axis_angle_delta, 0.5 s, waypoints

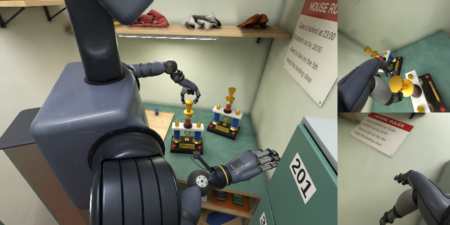R 468 -83 1138, 84 -2 -54, 54 -2 84, 96, tips 15 -12 123, 21 106 124, 4 106 125, -13 107 122, -28 104 102. L 424 404 1125, 0 0 -100, -98 18 -1, 46, tips 16 -16 125, 24 -77 125, 6 -77 125, -10 -41 63, -22 -39 58. Base. Camera 78 -360 1602, 24 80 -55, 96 -29 -1

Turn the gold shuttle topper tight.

right position: 0.0 0.0 0.0; thumb: 0.0 0.0 0.0; index: 0.0 0.0 0.0; middle: 0.0 0.0 0.0; ring: 0.0 0.0 0.0; little: 0.0 0.0 0.0
left position: 0.0 0.1 0.0; rotation: 0.43 0.53 -0.73 0.1; gripper: 7.0; thumb: 0.0 1.2 0.0; index: 0.0 -1.2 0.0; middle: 0.0 -1.2 0.0; ring: 0.0 0.0 0.2; little: 0.0 0.0 0.1
base: 0.0 0.0 0.0
